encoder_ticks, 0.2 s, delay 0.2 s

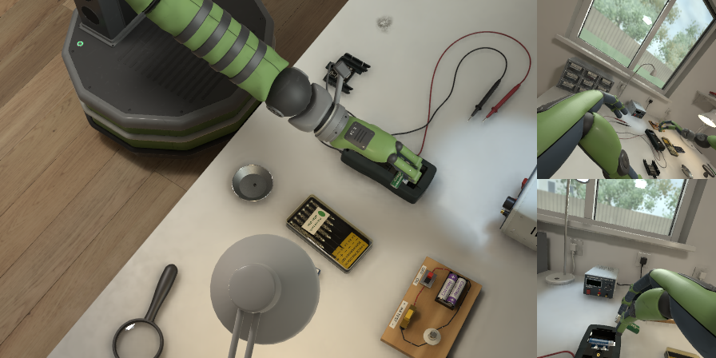R joints 31 68 24 67 -31 -12 5, 900 -334 95, 43 32 -84, 90 -20 38, 12, tips 15 28 146, 23 54 143, 6 55 144. L joints 20 34 -4 129 -68 -57 71, 574 177 255, 17 -90 -41, -98 -12 -14, 118, tips 15 27 141, 23 -110 144, 6 -110 144. Torso joints 512. Camera 1091 -957 1178, -30 38 -87, 82 57 -3
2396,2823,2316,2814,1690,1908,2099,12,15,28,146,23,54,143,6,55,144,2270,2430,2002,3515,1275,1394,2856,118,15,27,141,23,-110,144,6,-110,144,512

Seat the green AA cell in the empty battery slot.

2423,2879,2399,2771,1644,1931,2119,0,16,33,146,22,52,142,6,52,143,2270,2430,2002,3514,1274,1395,2857,118,15,27,141,23,-110,144,6,-110,144,512
